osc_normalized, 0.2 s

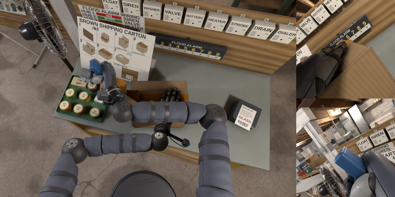R 621 64 405, 56 80 -23, 83 -52 22, 5, tips 15 9 124, 19 20 83, 4 39 66, -11 32 62, -15 28 90. L 483 -247 139, 37 -21 -90, -80 42 -43, 29, tips 56 -104 74, 27 -143 98, 4 -153 102, -18 -144 98, -40 -123 85. Base. Camera 227 -92 992, 37 -6 -93, -18 -98 -1

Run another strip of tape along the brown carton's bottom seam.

[-0.026, -0.106, 0.010, 0.031, 0.002, -0.001, 0.89, 0.000, 0.000, 0.000, 0.000, 0.000, 0.000, 0.000, 0.000, 0.000, 0.000, 0.000, 0.000, 0.000, 0.000, 0.000, 0.000, 0.000, 0.000, 0.000, 0.000, 0.000, 0.45, 0.000, 0.000, 0.000, 0.000, 0.000, 0.000, 0.000, 0.000, 0.000, 0.000, 0.000, 0.000, 0.000, 0.000, 0.000, 0.000, 0.000, 0.000]
